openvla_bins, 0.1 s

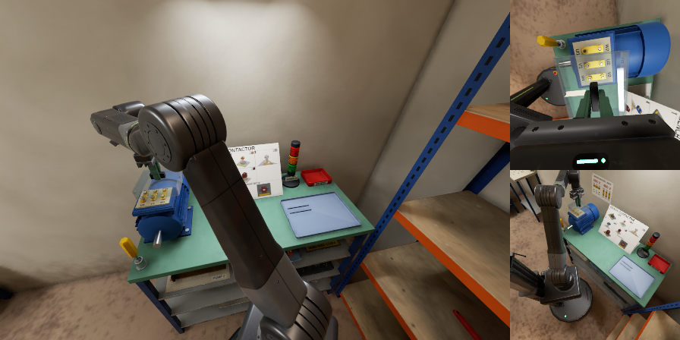R -361 18 673, 0 81 59, -16 -58 80, 13. Base. Camera 739, 0 -81 -59

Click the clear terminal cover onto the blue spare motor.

120 133 130 128 126 128 1 128 128 128
